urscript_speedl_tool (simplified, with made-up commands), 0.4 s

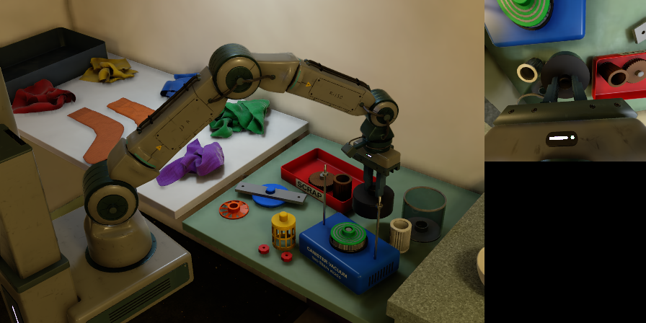R 277 889 1247, 1 100 0, -61 0 79, 25. Base. Camera 1792, -3 54 84, 100 5 0

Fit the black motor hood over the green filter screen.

speedl(in_tool([0.155, -0.063, -0.123, 0.00, 0.00, 0.00]), a=5)
rq_move(209)
set_base([0.000, 0.000, 0.000])
